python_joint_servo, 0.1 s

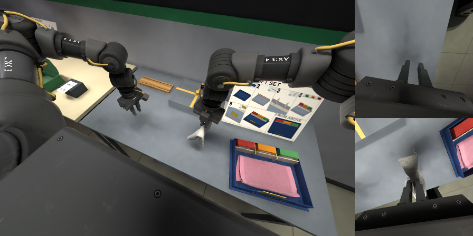R joints 103 -8 -106 94 -71 12 21, 449 51 204, 0 0 -100, -16 -99 0, 10. L joints 110 60 -126 125 -70 -2 52, 401 399 170, 0 0 -100, -99 16 0, 22. Torso joints 796. Base. Head 25 54. Camera 117 31 682, 53 25 -81, 42 -91 0
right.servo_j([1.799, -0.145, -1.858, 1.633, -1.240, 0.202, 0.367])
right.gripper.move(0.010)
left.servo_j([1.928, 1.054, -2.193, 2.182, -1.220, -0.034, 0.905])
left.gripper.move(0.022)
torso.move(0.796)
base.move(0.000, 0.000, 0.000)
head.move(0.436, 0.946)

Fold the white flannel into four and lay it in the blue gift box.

right.servo_j([1.799, -0.142, -1.857, 1.636, -1.240, 0.200, 0.372])
right.gripper.move(0.005)
left.servo_j([1.928, 1.053, -2.193, 2.183, -1.220, -0.035, 0.907])
base.move(-0.008, 0.000, -0.107)
